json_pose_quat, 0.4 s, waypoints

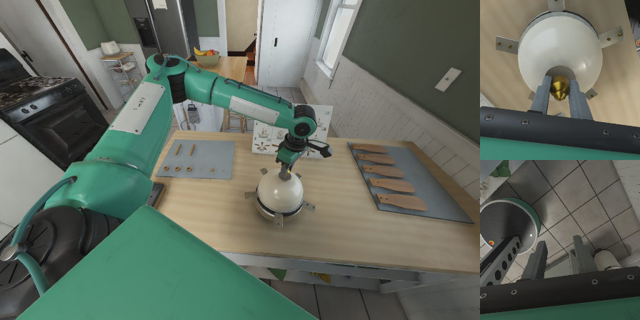R 241 -563 301, 0 0 -100, -2 -100 0, 38. L 541 84 232, 0 0 -100, -97 25 0, 25. Base. Head 30 45. Camera 124 39 677, 61 35 -71, 50 -87 0
{"right": {"position": [0.241, -0.563, 0.301], "rotation": [0.000, 1.000, -0.009, 0.002], "gripper": 0.038}, "left": {"position": [0.541, 0.084, 0.232], "rotation": [0.000, 0.611, -0.792, -0.001], "gripper": 0.025}, "base": [0.000, 0.000, 0.000], "head": [0.522, 0.786]}

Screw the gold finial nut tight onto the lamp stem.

{"right": {"position": [0.241, -0.564, 0.301], "rotation": [0.001, 1.000, -0.009, 0.003]}, "left": {"position": [0.541, 0.084, 0.226], "rotation": [0.000, 0.615, -0.789, -0.002], "gripper": 0.000}}
